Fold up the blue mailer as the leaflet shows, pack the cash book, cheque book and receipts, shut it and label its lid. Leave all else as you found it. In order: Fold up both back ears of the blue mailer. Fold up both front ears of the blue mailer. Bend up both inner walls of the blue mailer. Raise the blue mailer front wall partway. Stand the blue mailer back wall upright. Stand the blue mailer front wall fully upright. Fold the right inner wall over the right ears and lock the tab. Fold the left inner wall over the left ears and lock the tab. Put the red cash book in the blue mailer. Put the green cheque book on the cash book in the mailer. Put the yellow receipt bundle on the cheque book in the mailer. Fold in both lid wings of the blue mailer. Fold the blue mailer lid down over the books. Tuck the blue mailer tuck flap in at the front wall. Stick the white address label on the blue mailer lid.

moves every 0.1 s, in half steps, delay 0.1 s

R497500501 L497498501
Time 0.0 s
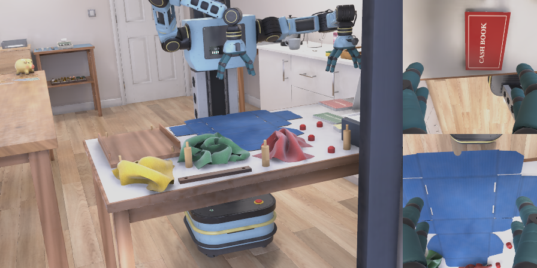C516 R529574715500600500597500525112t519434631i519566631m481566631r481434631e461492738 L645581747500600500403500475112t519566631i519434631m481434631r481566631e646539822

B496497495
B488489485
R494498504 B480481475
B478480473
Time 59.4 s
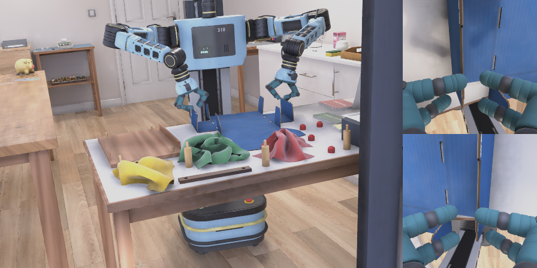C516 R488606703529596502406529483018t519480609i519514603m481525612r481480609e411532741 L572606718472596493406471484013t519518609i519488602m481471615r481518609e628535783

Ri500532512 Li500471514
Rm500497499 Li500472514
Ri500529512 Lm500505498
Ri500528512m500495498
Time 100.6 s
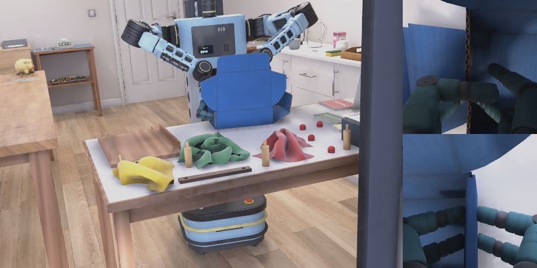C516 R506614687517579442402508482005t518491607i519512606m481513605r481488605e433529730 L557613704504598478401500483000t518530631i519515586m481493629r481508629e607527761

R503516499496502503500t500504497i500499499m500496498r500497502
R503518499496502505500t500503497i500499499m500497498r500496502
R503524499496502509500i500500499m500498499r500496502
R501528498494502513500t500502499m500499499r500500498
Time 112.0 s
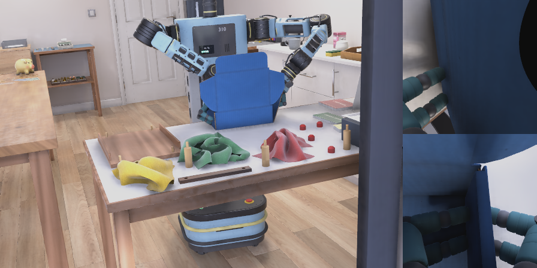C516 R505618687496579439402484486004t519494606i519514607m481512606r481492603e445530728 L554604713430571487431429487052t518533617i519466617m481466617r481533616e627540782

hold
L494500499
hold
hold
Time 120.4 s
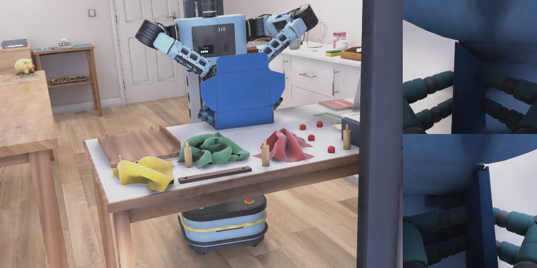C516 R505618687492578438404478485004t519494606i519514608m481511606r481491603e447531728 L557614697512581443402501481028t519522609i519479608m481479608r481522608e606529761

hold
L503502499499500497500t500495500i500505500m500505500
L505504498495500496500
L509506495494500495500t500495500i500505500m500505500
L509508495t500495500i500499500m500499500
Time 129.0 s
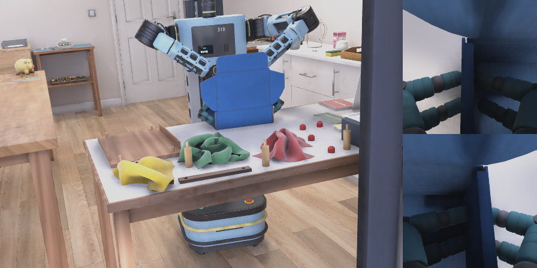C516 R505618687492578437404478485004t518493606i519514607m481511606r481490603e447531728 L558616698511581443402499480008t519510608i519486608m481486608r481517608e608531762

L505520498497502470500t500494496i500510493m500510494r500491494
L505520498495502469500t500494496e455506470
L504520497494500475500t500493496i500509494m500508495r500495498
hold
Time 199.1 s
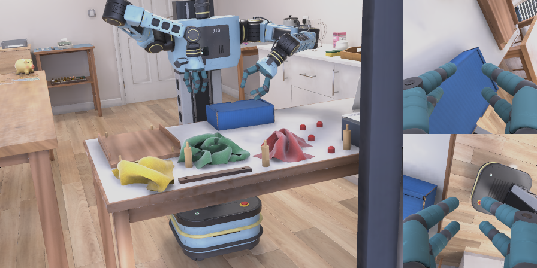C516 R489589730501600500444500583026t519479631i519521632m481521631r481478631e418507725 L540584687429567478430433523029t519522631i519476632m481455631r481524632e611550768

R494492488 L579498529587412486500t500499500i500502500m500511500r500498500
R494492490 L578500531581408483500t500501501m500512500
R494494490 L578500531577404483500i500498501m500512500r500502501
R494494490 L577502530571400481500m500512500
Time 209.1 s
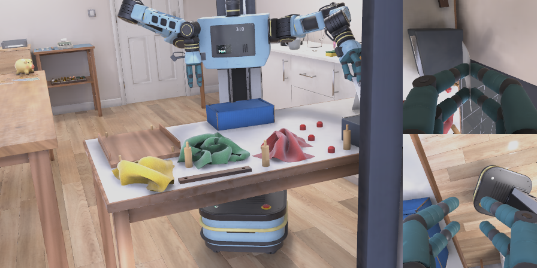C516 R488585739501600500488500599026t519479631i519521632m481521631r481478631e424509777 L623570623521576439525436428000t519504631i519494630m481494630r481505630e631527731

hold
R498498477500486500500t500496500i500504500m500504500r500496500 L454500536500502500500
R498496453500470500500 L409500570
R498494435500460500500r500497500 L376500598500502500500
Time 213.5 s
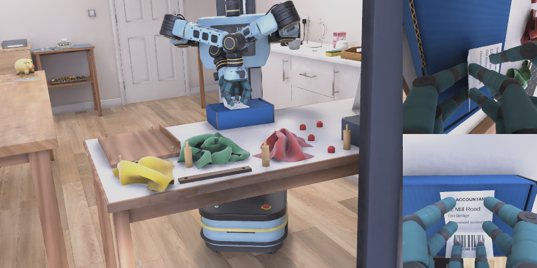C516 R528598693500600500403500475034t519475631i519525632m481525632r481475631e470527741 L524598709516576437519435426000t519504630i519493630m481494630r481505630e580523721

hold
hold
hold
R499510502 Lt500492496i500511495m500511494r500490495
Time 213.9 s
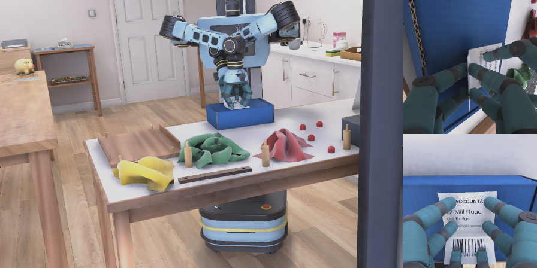C516 R528599693500600499403500475034t519476631i519525631m481525632r481475631e470528740 L524598709516576437519435426000t519504630i519493630m481494630r481505630e580523721

Rt500499500i500499500 Lt500499500i500499500m500499500r500499500
L500498504t500502500i500498500m500498500r500502500
L498496508t500504500i500496500m500496500r500504500
R499510502 L498494514t500511500i500491500m500492500r500510500
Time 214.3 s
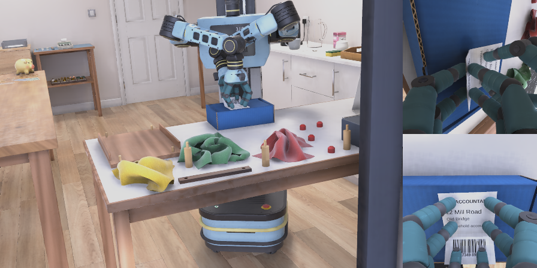C516 R528599693500600499403500475034t519475631i519525631m481525631r481475631e470528740 L524598709516576437519435426000t519505631i519491631m481492631r481506630e580523721

Rm500500499 L497492521i500490500m500491500r500510501
L495492524i500491499m500492500r500506501
Rt500498501 L495492524m500495500
L494494517i500495499m500499500
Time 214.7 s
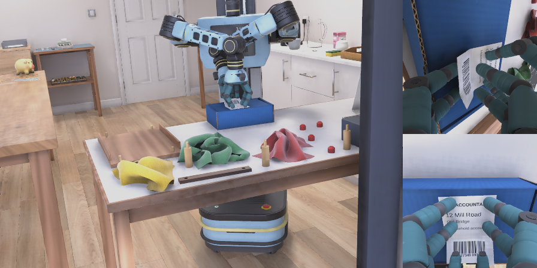C516 R528599693500600499403500475033t519476630i519524631m481525631r481475631e470528740 L524597711516576437519435426016t519515631i519482632m481483631r481515631e580523721

Rt500498501i500501501 Lm500501500
Rm500500501 Lm500502500
Ri500502501 Li500498499m500502500
Li500499499
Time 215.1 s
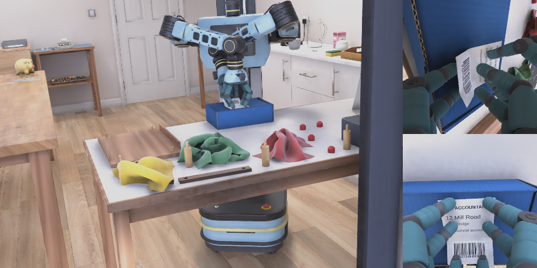C516 R528599693500600499403500475032t518475631i519523631m481525631r481475631e470528740 L523597712516576437519435426020t519516631i519480631m481482631r481516631e579523722

Ri500503501 Lm500502500
L501496503t500513500i500485499m500487500r500513500
L503494499t500520500i500475498m500476499r500520500
Ri500504502 L504494495m500476499
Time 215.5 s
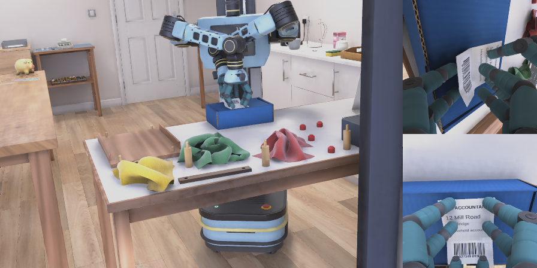C516 R528599693500600499403500475032t518475631i519523631m481525631r481475631e470528740 L523597713516576437519435426024t519518631i519478631m481481631r481518631e579523722

L504496491498498499500i500482499m500486499
Ri500505502m500501500 L504498491i500485500m500489500
L504496491i500486501
Rt501499502 L504496491498500499500i500487501m500492500
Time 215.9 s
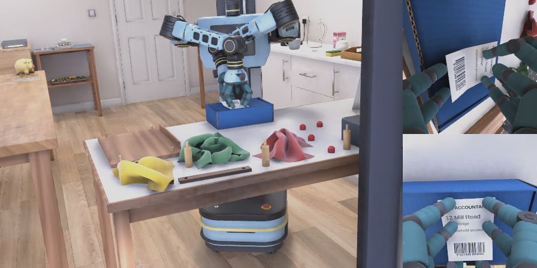C516 R528599693500600499403500475032t518475631i519523631m481525631r481475631e470528740 L524595712516576437520435427055t519535631i519464629m481466630r481535631e580522722

Ri500506502 L504496491496500498500i500488501m500493500r500501500
Ri500506501 L504496491i500490501
Rt501498501i500506501m500499500 L505496489496500498500i500492501m500497500
Rt501498500 L504496491i500494501m500502501
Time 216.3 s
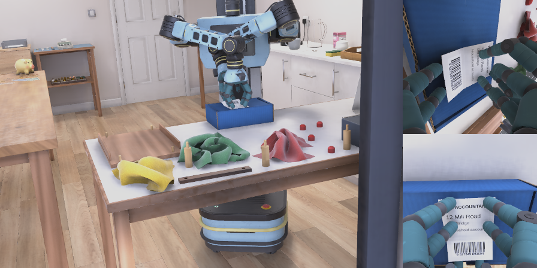C516 R528599693501600499403500474033t519475632i519525632m481526631r481475631e470528740 L524594711517575436519434427062t519535631i519458630m481458630r481536631e580521722

L503500493i500496501m500505501
Li500498501
Li500500501m500504500
Ri500505501 L501502498i500501501
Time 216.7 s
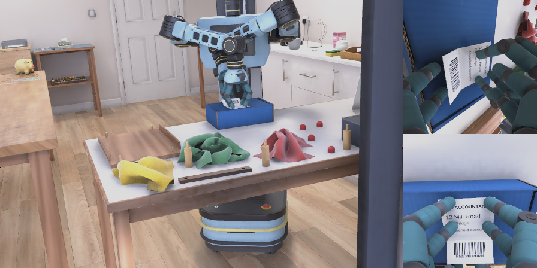C516 R528599693500600499403500474034t519475631i519525631m481525631r481475631e470528740 L524593710517575436519434428064t519535631i519456631m481462631r481536631e581521722

L500502500i500502501
L498502504i500503501
L499502506i500503500
L499502506i500503500
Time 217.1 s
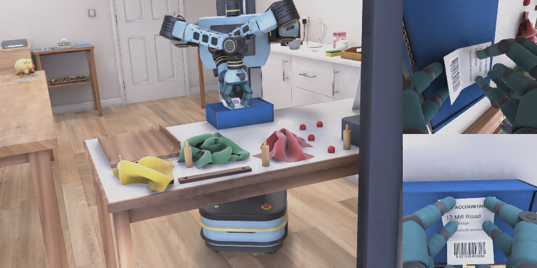C516 R528599693500600499403500475034t519475631i519525631m481525631r481475631e470528740 L524593710517575436519433428060t519535631i519459632m481464631r481536631e580521722

Rt500498500 Li500503499
L499500502i500504499
hold
hold
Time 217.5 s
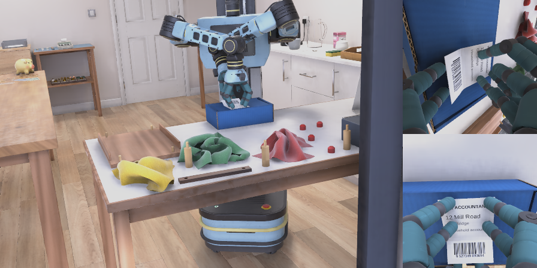C516 R528599693500600499403500475034t519475631i519525631m481525631r481475631e470528740 L524594711517574435519433428057t519535631i519463631m481464631r481536631e580521722

hold
hold
Ri500506501
L499500497
hold
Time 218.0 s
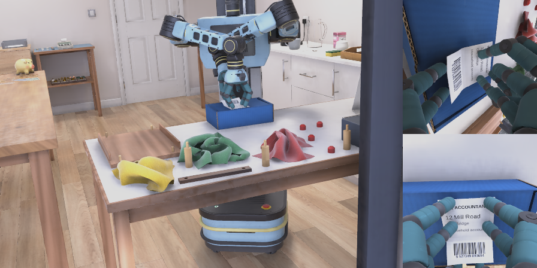C516 R528599693500600499403500475034t519475631i519525631m481525631r481475631e470528740 L524594711517574435519433428056t519535631i519463631m481464631r481536631e580521722

Rt499499501
hold
hold
Rm500500499 L498500508
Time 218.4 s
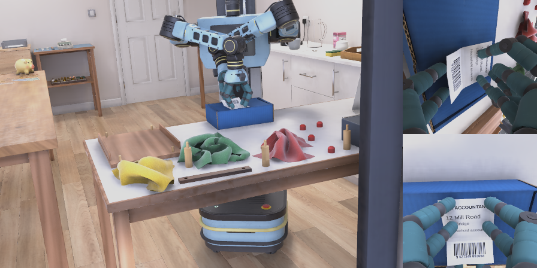C516 R528599693500600499403500475035t518475631i519526631m481525631r481475631e470528740 L524594710517574435519433428056t519535631i519463631m481464631r481536631e580521722

Rt500499501 L498500514
L494498522
L493494523
Ri500504502m500500501 L492488525504500502500
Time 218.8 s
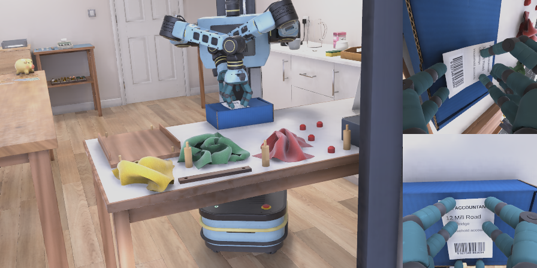C516 R528599693501600499403500475035t518475631i519526631m481525631r481475631e470528740 L523593713517574435519433428056t519535631i519463631m481464631r481536631e579521722

L494486526506500501500
L496488518506500501500
Ri500504501 L498494510
hold
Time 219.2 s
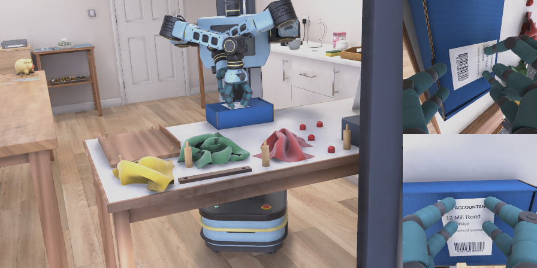C516 R528599693500600499403500475035t518475631i519526631m481525631r481475631e470528740 L522591716516576437519435426056t519535631i519464631m481464631r481536631e578521722

hold
Ri500503501
hold
L510496516508502502500
L529488542523506502500
R499500502502500501500t501499501 L552480563539510503500
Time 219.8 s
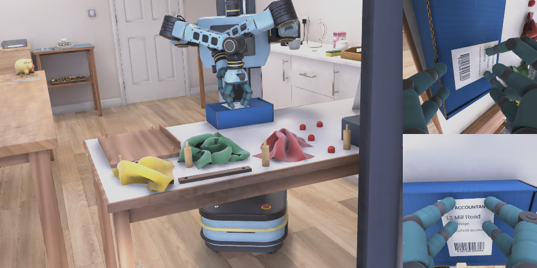C516 R528599693500600499403500475035t518475631i519525631m481525631r481475631e470528740 L523591718516578439519437425056t519535631i519464631m481464631r481536631e578520722

R501482503 L574476568550514502500
R498472519 L595474556555520502500
R493470548502498501500t500500499i500501500 L615476537555524502500
R490484564t499501499i500498499 L630476520552528503500
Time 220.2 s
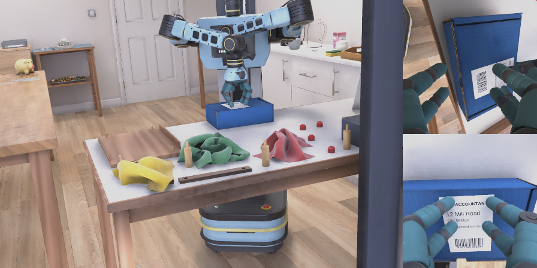C516 R528597694500600499403500475038t519474632i519528632m481525631r481475631e469527741 L535588728510592461512460409056t519535631i519464631m481464631r481536631e595520721

R489508555502496501500i500497499 L636478507549532504500e703532568
R492524536 L636480489547534504500
R494532517 L630482464539536506500
R497528507 L619482441531536504500
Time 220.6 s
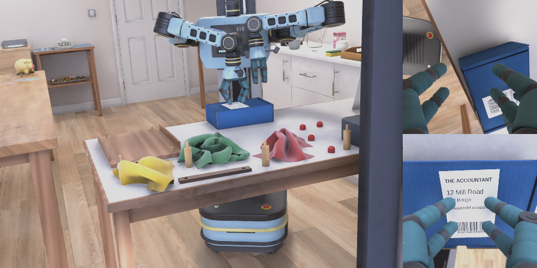C516 R527598702500600500404500473035t518475631i519526631m481525631r481475631e464524742 L557584728503599486496486401056t519535631i519464631m481464631r481536631e628525730

L609482421523536502500
R496500503 L586486426515530501500
R496480503 L554492448
R493468514i500499500
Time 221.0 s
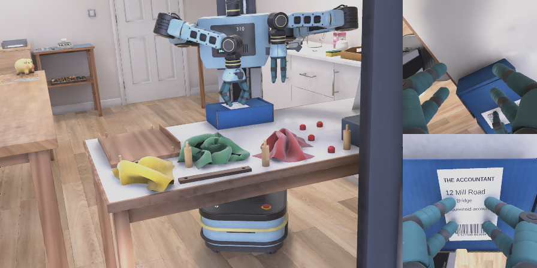C516 R527599702500600500404500473035t518475631i519526631m481525631r481475631e463525742 L573582717499600499477499403056t519535631i519464631m481464631r481536631e645532743

R489466537
R486484549e476474513
R487510540e483488507
R492528525e493504501 L499498502500500500500
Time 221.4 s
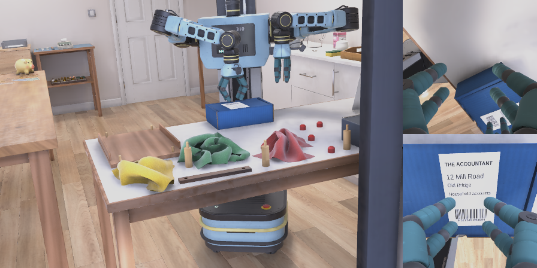C516 R525596707500600500404500473034t518475631i519525631m481525631r481475631e461522743 L575581715500600500475500403056t519535631i519464631m481464631r481536631e646532744

R497536512
R497530505 L499500502
R498518504
hold
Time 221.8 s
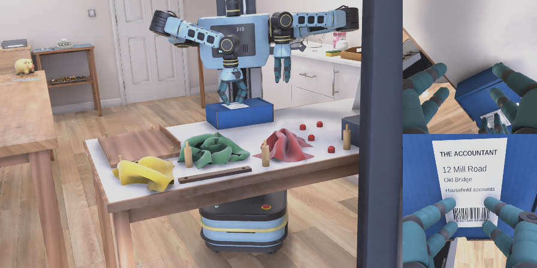C516 R525600709500600500404500473034t518475631i519525631m481525631r481475631e460522744 L575581715500600500475500403056t519535631i519464631m481464631r481536631e646532744

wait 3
Rt501500501
Ri500499501 L496498500
Rm500501499
hold
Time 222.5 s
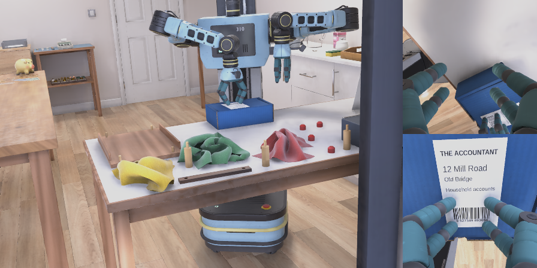C516 R525600709500600499404500473034t519475631i519525631m481525631r481475631e459523744 L575581715500600500475500403056t519535631i519464631m481464631r481536631e646533744

R497512501
Rt500499500
hold
Rm500500501
R497492501t500486501i500513501m500511501r500488500
R497458501t500471500i500529500m500523501r500476500
R488428506t500458497i500543497m500531500r500469500
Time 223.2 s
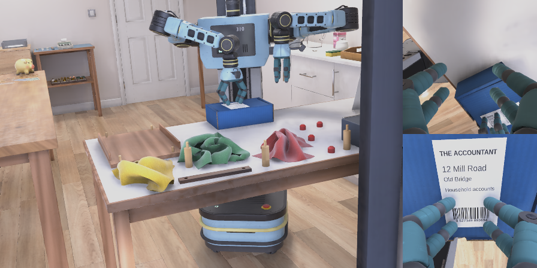C516 R525600709500600499404500473034t519475631i519525631m481526631r481475631e460523744 L575581715500600500475500403056t519535631i519464631m481464631r481536631e645532744

R468410516t500475498i500527498
R435424529t500493499i500511499
R399452540t500504501i500499500
R373478548e388484564
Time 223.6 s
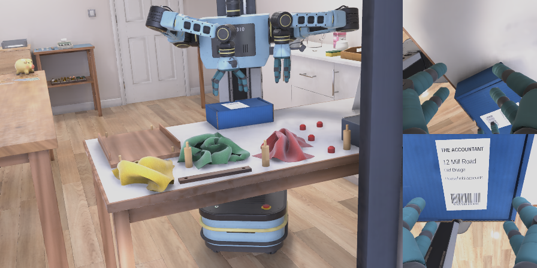C516 R522589710500600500404500473108t519437630i519561630m481555632r481446632e454517747 L575581715500600500475500403056t519535631i519464631m481464631r481536631e646532744

R359492555
R355498557
R354500559t500501500
R354500559
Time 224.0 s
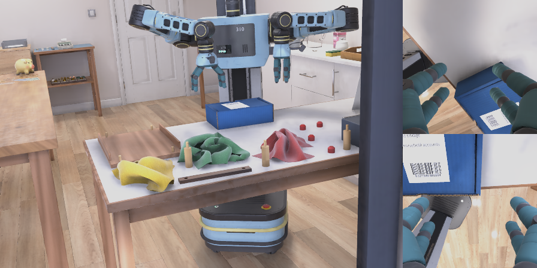C516 R499585719501600499404500473101t519441631i519558631m481558631r481443631e435516759 L575581715500600500475500403056t519535631i519464631m481464631r481536631e646532744

R354500559e402530617
R354500559
R354500559
R379500549
